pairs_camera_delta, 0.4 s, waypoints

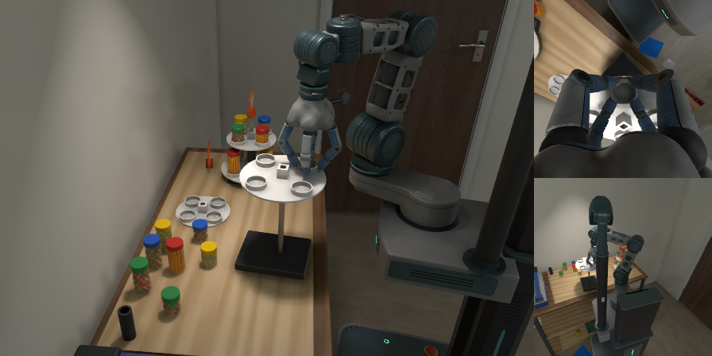R 95 -39 1110, -2 86 51, -20 50 -85, 41, tips 0 -28 156, 30 0 157, 0 32 157, -29 0 156. Base. Camera 806, 2 -86 -51

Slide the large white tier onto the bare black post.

position x=+2 y=+2 z=+6 rotation rx=+0.1 ry=+0.1 rz=+0.2 grip=-15 thumb thumb_x=+0 thumb_y=+19 thumb_z=-9 index index_x=-35 index_y=+2 index_z=-20 middle middle_x=+0 middle_y=-36 middle_z=-20 ring ring_x=+32 ring_y=+2 ring_z=-18 | base forward=+0 left=+0 turn_left=+0.0
